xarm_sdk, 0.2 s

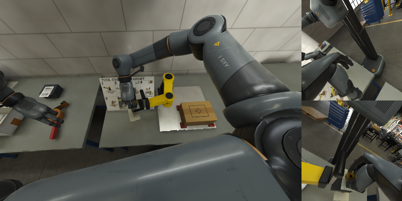R 429 12 327, 2 -13 -99, -97 23 -5, 20, tips 16 28 124, 25 65 124, 6 63 124, -13 40 60. L 396 422 353, -2 -1 -100, 51 86 -2, 77, tips 17 0 124, 28 -93 125, 6 -93 125, -13 -41 66. Base. Head -13 58. Camera 117 -15 825, 52 -12 -85, -22 -98 0
right.set_servo_cartesian([429.1, 11.7, 327.0, -177.4, -7.0, -103.5])
right.set_gripper_position(177)
right.move_thumb(16.1, 27.6, 123.6)
right.move_index(25.2, 65.2, 124.3)
right.move_middle(5.6, 62.9, 123.5)
right.move_ring(-13.2, 40.3, 60.4)
left.set_servo_cartesian([396.1, 422.3, 353.2, -178.9, -0.5, 149.5])
left.set_gripper_position(683)
left.move_thumb(17.0, 0.3, 123.6)
left.move_index(27.8, -93.2, 124.8)
left.move_middle(5.6, -93.4, 124.6)
left.move_ring(-13.2, -40.7, 66.3)
base.move(0.0, 0.0, 0.0)
head.move(-12.6, 58.1)

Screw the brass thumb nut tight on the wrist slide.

right.set_servo_cartesian([430.2, 11.7, 325.9, -174.4, -4.7, -131.3])
right.set_gripper_position(46)
right.move_thumb(19.2, 50.8, 115.6)
right.move_index(24.2, 53.0, 120.7)
right.move_middle(5.6, 54.8, 119.9)
right.move_ring(-13.2, 41.3, 57.5)
left.set_servo_cartesian([396.5, 422.4, 353.0, -178.9, -0.5, 149.5])
left.set_gripper_position(680)
left.move_thumb(16.9, 0.0, 123.6)
left.move_index(28.2, -94.0, 124.7)
left.move_middle(5.6, -93.8, 124.5)
left.move_ring(-13.4, -40.8, 65.8)
